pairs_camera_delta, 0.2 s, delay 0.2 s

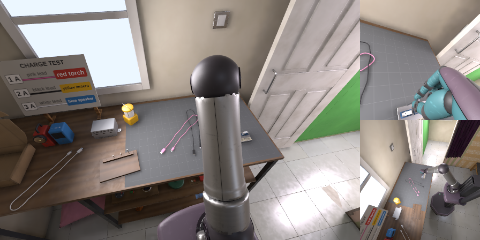R 221 23 886, -3 61 79, 44 -70 56, 0, tips 15 37 124, 16 53 126, 7 44 71, -10 40 64, -21 40 57. Base. Camera 808, 0 -68 -74

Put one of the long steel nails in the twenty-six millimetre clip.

position x=+63 y=+19 z=+25 rotation rx=-2.9 ry=+4.5 rz=+1.1 thumb thumb_x=+0 thumb_y=+2 thumb_z=+0 index index_x=+0 index_y=-2 index_z=-1 middle middle_x=+0 middle_y=+0 middle_z=+0 ring ring_x=+0 ring_y=+0 ring_z=+1 little little_x=+0 little_y=+0 little_z=+0
